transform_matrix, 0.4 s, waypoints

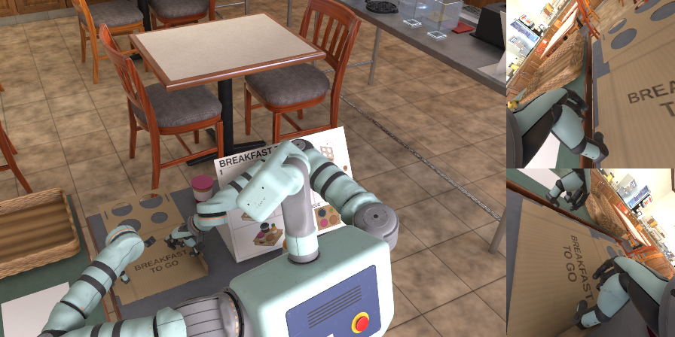R 508 110 800, -1 0 -100, 83 56 -1, 29, tips 13 11 91, 13 68 92, 5 37 62. L 514 305 805, -8 -4 -100, -90 -42 9, 29, tips 13 -11 91, 13 -68 92, 5 -37 63. Base. Camera -445 483 1853, 68 -43 -60, -53 -85 1
right matrix: -0.558 0.830 -0.007 0.508 0.830 0.558 -0.001 0.110 0.003 -0.006 -1.000 0.800; gripper: 0.029; thumb: 0.013 0.011 0.091; index: 0.013 0.068 0.092; middle: 0.005 0.037 0.062
left matrix: 0.421 -0.904 -0.077 0.514 -0.907 -0.420 -0.037 0.305 0.001 0.085 -0.996 0.805; gripper: 0.029; thumb: 0.013 -0.011 0.091; index: 0.013 -0.068 0.092; middle: 0.005 -0.037 0.063
base: 0.000 0.000 0.000

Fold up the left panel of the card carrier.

right matrix: -0.615 0.789 0.000 0.508 0.789 0.615 0.001 0.111 0.001 0.001 -1.000 0.794; gripper: 0.028; index: 0.012 0.069 0.092; middle: 0.005 0.036 0.062
left matrix: 0.476 -0.876 -0.079 0.514 -0.880 -0.475 -0.034 0.306 -0.008 0.086 -0.996 0.795; gripper: 0.030; index: 0.012 -0.069 0.091; middle: 0.005 -0.037 0.062
